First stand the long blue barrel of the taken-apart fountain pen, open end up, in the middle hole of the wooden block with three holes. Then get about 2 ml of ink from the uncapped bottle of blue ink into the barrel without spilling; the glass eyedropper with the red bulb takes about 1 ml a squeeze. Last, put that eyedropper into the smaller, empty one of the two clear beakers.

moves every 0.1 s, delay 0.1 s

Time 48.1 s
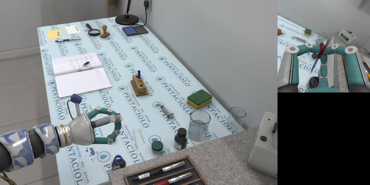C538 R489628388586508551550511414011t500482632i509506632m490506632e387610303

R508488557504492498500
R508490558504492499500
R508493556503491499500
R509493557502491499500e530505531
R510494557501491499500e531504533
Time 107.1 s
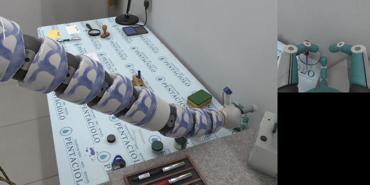C538 R600657423582525551551506414030t500477633i520512633m480512633e491599371

R499497500
R499496500
R498496500
R496496499
R493495497
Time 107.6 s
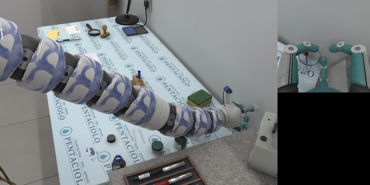C538 R599656423582526551551506414030t500477633i520512633m480512633e490599371

R490494496
R488491494
R486489493e486486509
R485485492
R485481492
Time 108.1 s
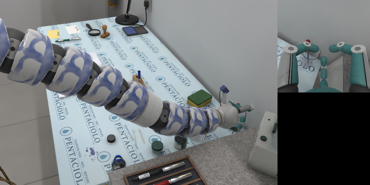C538 R594652420582525551551506414030t500477633i520512633m480512633e484594374

R484479490
R481472489
R480470490e488461512
R484478493e492472507
R491488496e495486503
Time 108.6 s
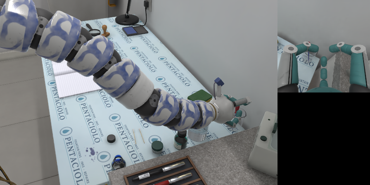C538 R586641415582526551551506414030t500477633i520512633m480512633e480578380

R497492499
R497494499
R497495496
R496499493499501500500e506487499
R496501491499501501500e515481498
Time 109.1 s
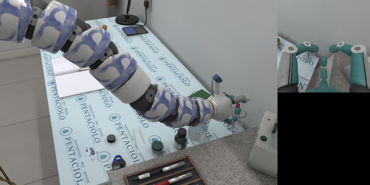C538 R585639414583526550551506414030t500477633i520512633m480512633e480574380

R496500494e523476496
R497495500e525474495
R497489504501499500500e524473493
R497485506e521474492
R496488503e517479491
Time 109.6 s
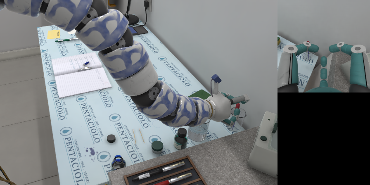C538 R584637413583526550550506414030t500477633i520512633m480512633e489562378

R497493500e510488493
R499495500500499499500e505496496
hold
hold
hold
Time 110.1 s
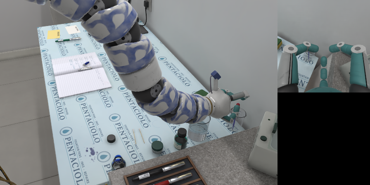C538 R583635413582525550551506414030t500477633i520512633m480512633e492559377

R499499500
hold
hold
hold
hold
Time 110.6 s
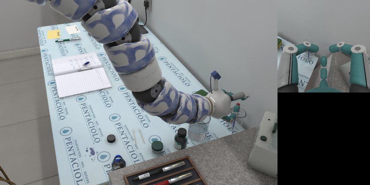C538 R583635413582526551551506414030t500477633i520512633m480512633e492559377

hold
hold
hold
hold
hold
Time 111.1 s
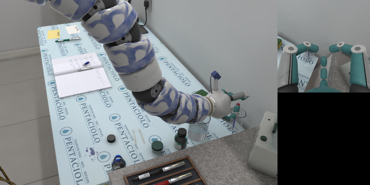C538 R583635413582526551551506414030t500477633i520512633m480512633e492559377

hold
hold
hold
hold
hold
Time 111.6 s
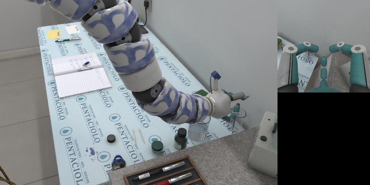C538 R583635413582526551551506414030t500477633i520512633m480512633e492559377

done
